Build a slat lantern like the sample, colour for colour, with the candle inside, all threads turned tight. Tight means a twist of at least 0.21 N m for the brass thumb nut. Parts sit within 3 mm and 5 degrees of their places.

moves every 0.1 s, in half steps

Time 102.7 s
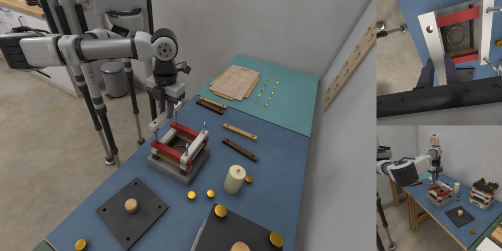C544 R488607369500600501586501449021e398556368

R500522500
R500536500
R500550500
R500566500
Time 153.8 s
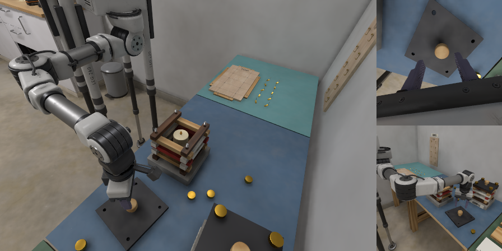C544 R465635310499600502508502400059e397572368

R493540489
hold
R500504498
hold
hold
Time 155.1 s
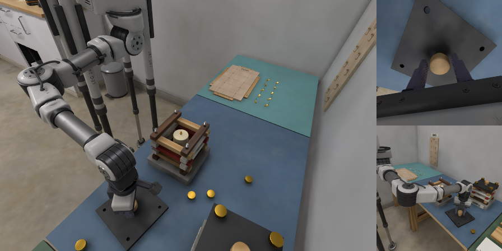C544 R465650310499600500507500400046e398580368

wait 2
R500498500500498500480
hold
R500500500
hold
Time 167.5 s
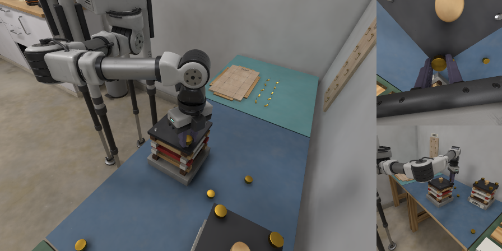C544 R506608340499600501581500559026e419558359

R500514500
R500512500
R500508500
hold
hold
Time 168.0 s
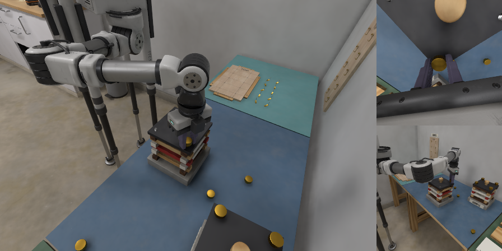C544 R506610340499600501581500559026e419559359

R500504500500544498500
R500504500500588498500
R500504500500616500500
R500504500500618500500
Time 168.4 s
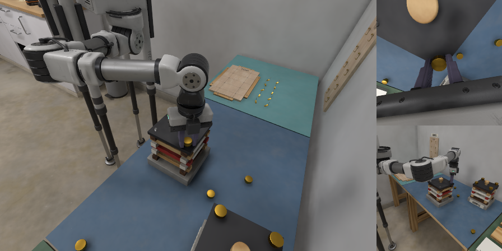C544 R506610340500600501599500515026e419558359

R500504500500618500500
R500504500500618500500
R500504500500618500500e500490502
R500504500500618500500
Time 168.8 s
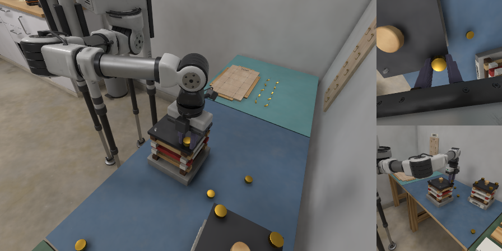C544 R505610340499600501579501439026e418554360

R502504500500618500500
R502504502500618500500
R502504500500618500500
R502504500500620500500
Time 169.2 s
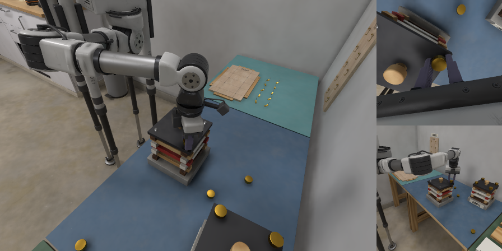C544 R505610340499600501511501401026e418551361

R502504500500620500500
R502504500500618500500
R504504500500618500500
R504504500500618500500
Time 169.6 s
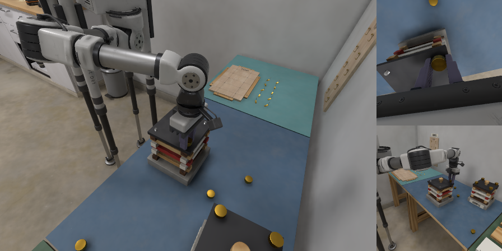C544 R505610340499600501435500424026e419545362

R504504500500618500500
R504504500500618500500e500498500
R504504500500618500500e500506498
R504504500500618500500
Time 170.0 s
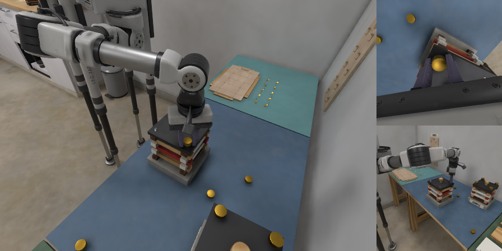C544 R505610341499600501400499494026e419543363

R502504500500618500500e500506498
R502504500500620500500
R502504500500618500500e502496500
R502504500500618500500
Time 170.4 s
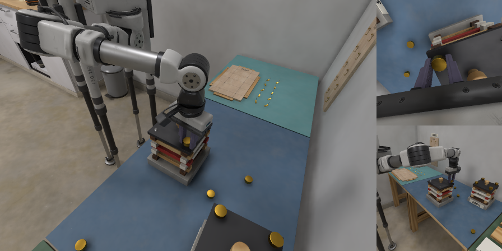C544 R506610340500600501427499568026e420542363

R502504500500618500500
R502504500500610500500
R502504500500574500500
hold
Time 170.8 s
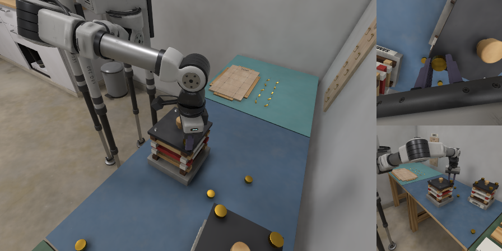C544 R506610340499600501488499599026e421537365

hold
hold
R502504500500500500510
R502504500500500500508
hold
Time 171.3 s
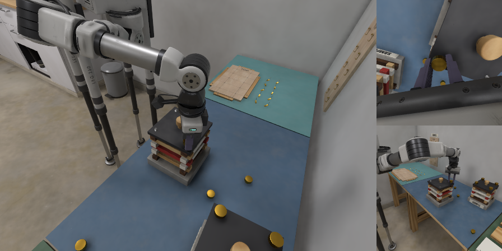C544 R506610340499600501490499600033e421537365

hold
R500500500500476500500
R500500500500434500500
R500500500500398500500
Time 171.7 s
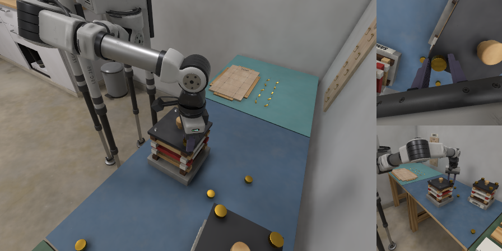C544 R506610340499600501472499596034e421538364

R500500500500384500500
R498500500500382500500
R498500500500382500500
R500500500500382500500e493534491
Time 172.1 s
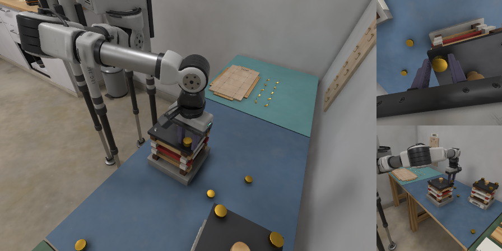C544 R506610340500600501411499546034e419544363

R500500500500382500500
R500500500500382500500
R498500500500382500500
R500500500500382500500
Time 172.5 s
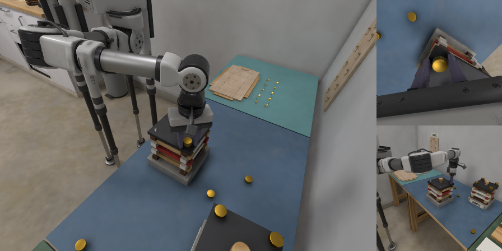C544 R506610340499600501406500467034e419550361

R500502500500382500500
R500500500500382500500
R500500500500382500500
R500500500500382500500
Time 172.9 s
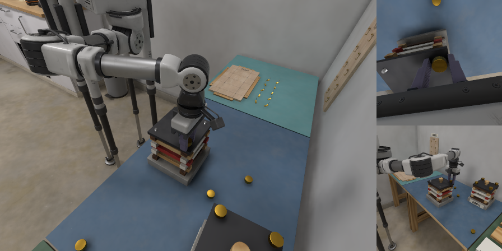C544 R506610340499600501459500409034e418554360

R500500500500382500500
R500500500500382500500
R500500500500382500500
R500502500500382500500
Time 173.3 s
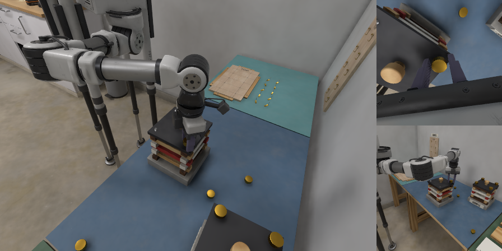C544 R506610340499600501538501408034e419557360

R500500500500382500500e502522496
R500500500500382500500
R498500500500382500500
R498500500500382500500
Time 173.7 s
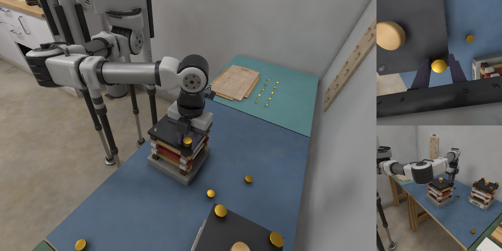C544 R506610340500600500594501465034e419561359

R500500500500382500500
R500502500500382500500
R500502500500382500500
R500500500500382500500
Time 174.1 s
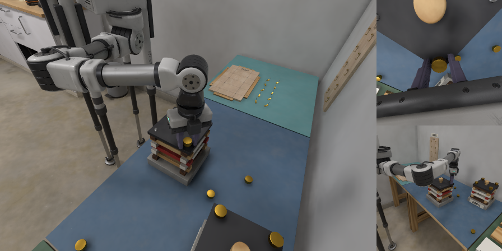C544 R506611340500600501590500544034e418564359

R500498500500382500500
R500500500500408500500
R500500500500450500500
hold
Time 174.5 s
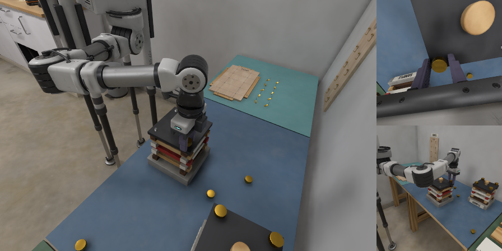C544 R506610340500600501548499588034e419565359

hold
hold
R500500500500500500486
hold
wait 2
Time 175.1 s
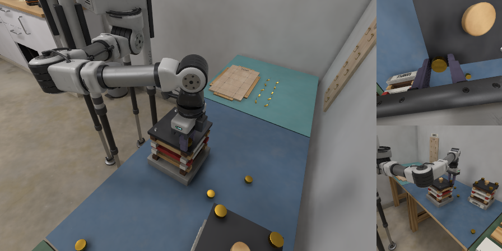C544 R506610340500600501547499588027e419565359

hold
hold
R500500500500526500500
R500500500500568500493e500500500
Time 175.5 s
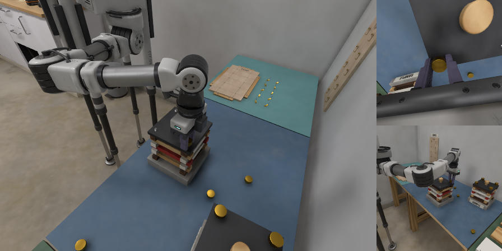C544 R506610340500600501556499583026e419565359

R500500500500602500500
R500500500500616500500
R500500500500618500500
R500500500500618500500
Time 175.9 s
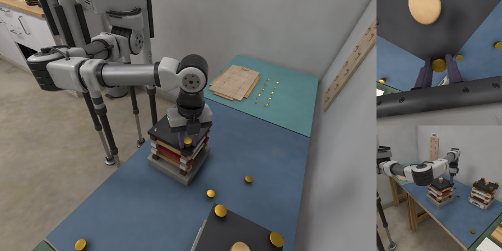C544 R506610340500600500598500518026e419563359

R500500500500618500500
R500500500500618500500
R500500500502618500500
R500500500502618500500
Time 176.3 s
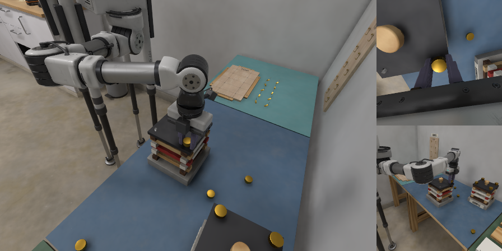C544 R506610340500600501581501441026e418560359

R500500500500618500500
R500500500500618500500e498492502
R500500500500618500500
R500500500500618500500
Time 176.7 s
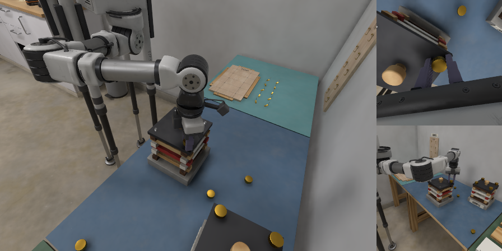C544 R506610340500600501513501401026e418558360

R500500500500618500500
R500500500500618500500
R500500500500618500500
R502500500500618500500
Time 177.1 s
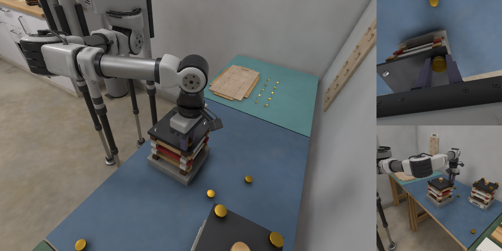C544 R506610340500600500437500423026e418554360

R502500500500618500500
R502500500500618500500
R502500500500618500500
R502500500500618500500
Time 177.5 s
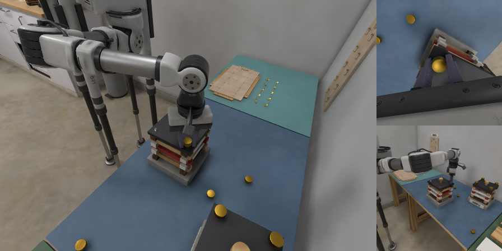C544 R505611340499600500400499493026e419549361

R502500500500618498500
R502500500500618498500
R502500500500618500500e503478506
R502500500500618500500
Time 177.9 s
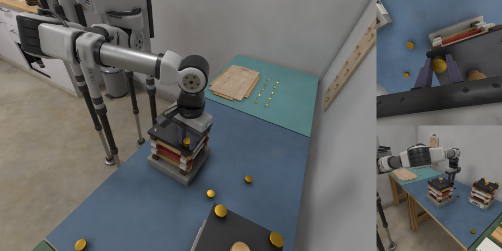C544 R505611340499600501426499568026e419544363

R502500500500618498500
R502500500500618500500
R502500500500594500500
R502500500500550500500
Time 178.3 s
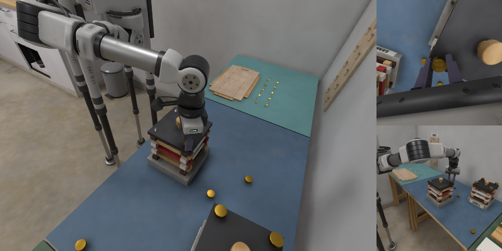C544 R505611340499600501488499599026e420538365

hold
hold
R502500500500500500510
R502500500500500500508
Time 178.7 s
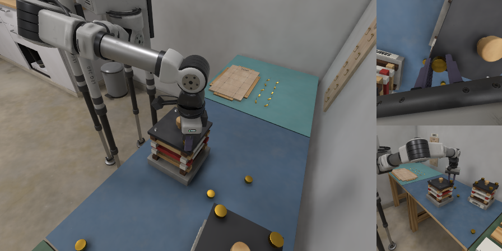C544 R505611340499600501491499600026e421537365

hold
hold
R500500500500492500500
R500500500500454500500
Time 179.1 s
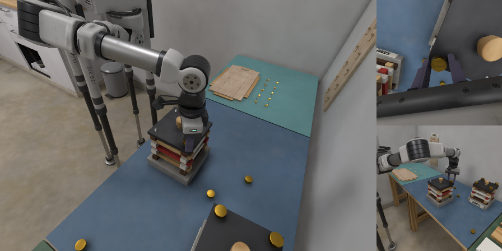C544 R506611340499600501487499599034e421537365

R500500500500412500500
R500500500500388500500
R498500500500382500500e489538489
R498500500500382500500
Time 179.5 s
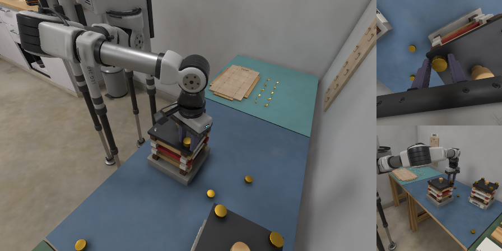C544 R506610340500600501422499563034e419543363

R500500500500382500500
R500500500500382500500
R500500500500382500500
R500500500500382500500
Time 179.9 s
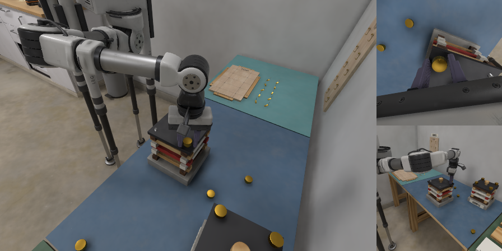C544 R506610340500600501401500487034e419549361

R500500500500382500500
R500502500500382500500
R500500500500382500500
R500500500500382500500
